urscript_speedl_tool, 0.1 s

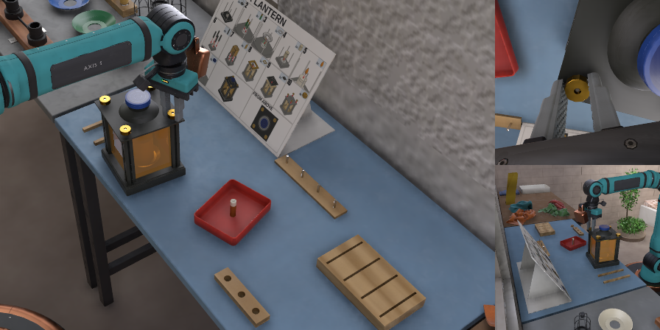R -124 1089 1264, 0 100 0, -87 0 49, 22. Base. Camera 2105, 3 70 71, 100 -4 0

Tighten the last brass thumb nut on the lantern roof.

speedl(in_tool([-0.004, -0.006, 0.000, 0.00, 0.01, 1.96]), a=5)
rq_move(255)
set_base([0.000, 0.000, 0.00])
